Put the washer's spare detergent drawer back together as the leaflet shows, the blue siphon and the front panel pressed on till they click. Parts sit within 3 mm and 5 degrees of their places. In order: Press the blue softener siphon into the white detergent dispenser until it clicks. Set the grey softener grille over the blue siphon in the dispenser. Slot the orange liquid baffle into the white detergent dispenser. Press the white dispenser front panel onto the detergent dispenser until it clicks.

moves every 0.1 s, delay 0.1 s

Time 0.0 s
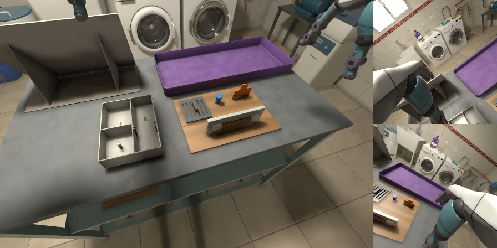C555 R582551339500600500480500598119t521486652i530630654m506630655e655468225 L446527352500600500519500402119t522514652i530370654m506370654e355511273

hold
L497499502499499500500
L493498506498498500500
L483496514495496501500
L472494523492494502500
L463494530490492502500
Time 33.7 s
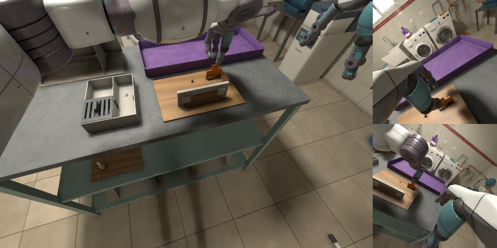C555 R581551339500600500480500598119t521486652i530630654m506630655e655468225 L528585394501600500529500404028t521466653i530418654m505418655e429530320

L500506499t500497500i500503500m500504500
L501513497t500496500i500504500m500505500
L501522496t500496500i500504500m500505500e499509500
L501525496499500500500t500496500i500505500m500506500
L501523498i500504500m500506500
L501517499t500497500i500505500m500506500
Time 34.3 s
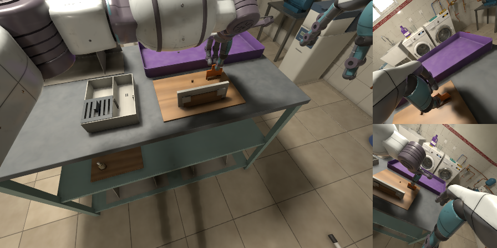C555 R581551339500600500480500598119t521486652i530630654m506630655e655468225 L528592392501600500529499404018t521462653i530422655m506424655e429533320

L500509500t500497500i500505500m500506499
Lt500497500i500505500m500506500
Lt500496500i500505500m500505500
Lt500496500i500505500m500504500
Lt500496500i500505500
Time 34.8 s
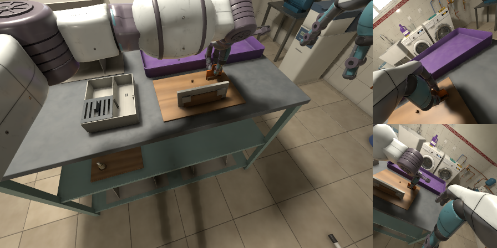C555 R581551339500600500480500598119t521486652i530630654m506630655e655468225 L528597392501600499529499404005t521457653i530430655m505433655e429536320

Lt500499499i500501499
Lt501494498i500503498m501503498
Lt501489496i499506497m501505497
Lt501487496i499507497
Lm500505498
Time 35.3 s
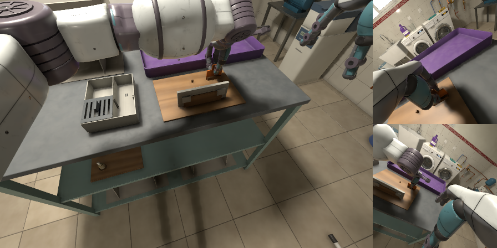C555 R581551339500600500480500598119t521486652i530630654m506630655e655468225 L528597392501600499529499404000t522455652i530434654m506435654e429536320

Li500506498
hold
L500499500
L500493500
L500486500
L500481500e499488500
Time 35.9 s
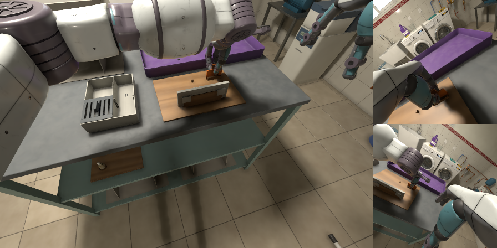C555 R581551339500600500480500598119t521486652i530630654m506630655e655468225 L528596392501600499529499404000t521454652i530434654m506435655e429535320

L500483499e500488500
L500489500
L500496500
L500500500
hold
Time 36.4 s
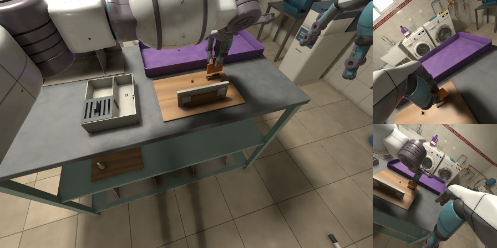C555 R581551339500600500480500598119t521486652i530630654m506630655e655468225 L528590392501600499529499404000t521454652i530434654m506435654e429531320

L499499500
L496497498
L490494496499500500500
L478491491498501499500
L466490486497501499500e463495491
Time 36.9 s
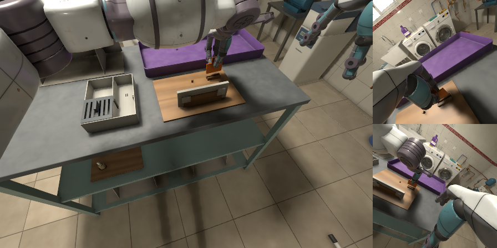C555 R581551339500600500480500598119t521486652i530630654m506630655e655468225 L527589391500600499529499404000t521454652i530434654m506435654e427531320

L456490481496502499500e453494487
L452491479496502499500e450495484
L449493478495502499500e448498481
L449493478495502499500e448498478
L449493478495502499500e450498476
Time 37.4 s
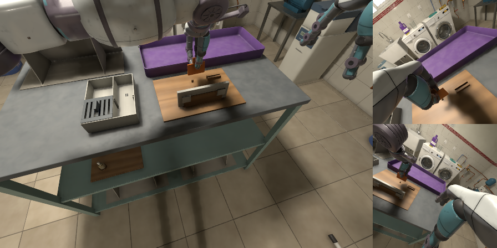C555 R581551339500600500480500598119t521486652i530630654m506630655e655468225 L506584382502600494526493404000t521454652i530434654m506435654e404529313

L449493478496501499500e452499474
L448494478495501499500e454499472
L448495478495502499500e454499469
L449495479495502499500e457499468
L449496478496502499500e457500465
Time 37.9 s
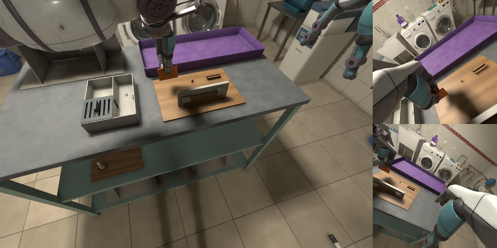C555 R582551339500600500480500598119t521486652i530630654m506630655e655468225 L480581370504599487523486404000t521454652i530434654m506435654e380529299

L449497478496502499500e459500463
L449497478495502499500e460500461
L451499479495501499500e466500463
L455502481495501499500
L465508485496501499500
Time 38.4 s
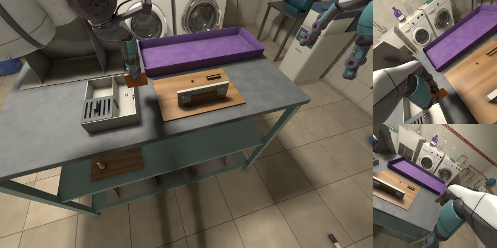C555 R582551339500600500480500598119t521486652i530630654m506630655e655468225 L455579359506598480519480404000t521454652i530434654m506435654e359529280

L476512490497501500500
L487513495498501500500
L495510499
L499506500
hold
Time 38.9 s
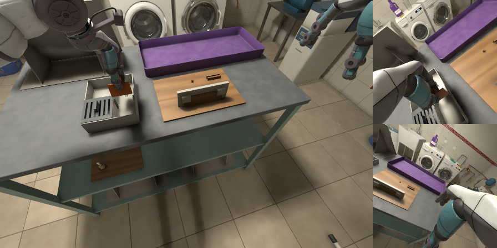C555 R581551339500600500480500598119t521486652i530630654m506630655e655468225 L443584354506597476517475405000t521454652i530434654m506435654e352532271

hold
hold
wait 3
L500505501
L499510502
L499510502i500505498m501506497
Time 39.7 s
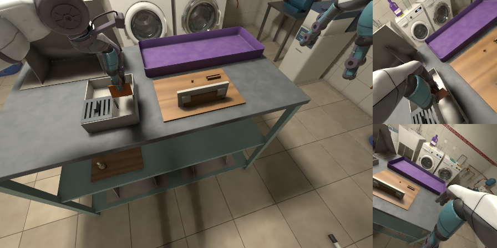C555 R581551339500600500480500598119t521486652i530630654m506630655e655468225 L443586355506597476517475405000t521454652i530434654m506435654e352533271

L499506502
L499502502
L499502503
L499501505
L499501505e501496502
